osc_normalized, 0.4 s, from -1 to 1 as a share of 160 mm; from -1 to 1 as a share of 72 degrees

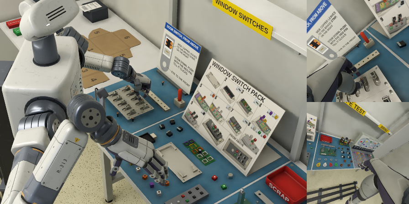R 350 -394 546, 0 0 -100, 100 0 0, 96, tips 15 -12 123, 21 106 124, 4 106 125, -13 107 122, -28 104 102. L 293 527 51, -3 1 -100, -78 -62 1, 6, tips 15 -32 124, 15 -62 126, 6 -43 74, -10 -40 66, -22 -39 59. Base. Camera 423 -1174 1392, -4 78 -63, 100 5 0

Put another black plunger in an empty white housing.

[0.000, 0.000, 0.000, 0.000, 0.000, 0.000, -1.00, 0.000, 0.000, 0.000, 0.000, 0.000, 0.000, 0.000, 0.000, 0.000, 0.000, 0.000, 0.000, 0.000, 0.000, 0.000, -0.295, -0.224, 0.074, 0.000, -0.026, -0.228, 0.88, 0.000, 0.000, 0.000, 0.000, 0.000, 0.000, 0.000, 0.000, 0.000, 0.000, 0.000, 0.000, 0.000, 0.000, 0.000, 0.000, 0.000, 0.000]
